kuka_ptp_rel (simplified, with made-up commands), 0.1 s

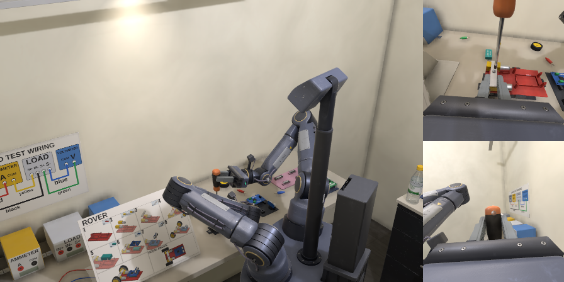R joints 52 50 47 136 102 54 -13, 410 -49 274, 50 82 27, 86 -52 0, 32. L joints -1 71 43 140 -152 91 -53, 382 -34 102, 81 -30 -50, -35 -94 0, 15. Torso joints 516. Base. Camera -422 1185 1232, 50 -72 -47, -83 -56 -1

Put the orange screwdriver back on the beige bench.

R: PTP_REL {A1 -0.50, A2 -0.24, A3 -0.61, A4 -2.91, A5 -6.72, A6 0.65, A7 7.45}
R: GRIP(0.3)
L: GRIP(33.6)
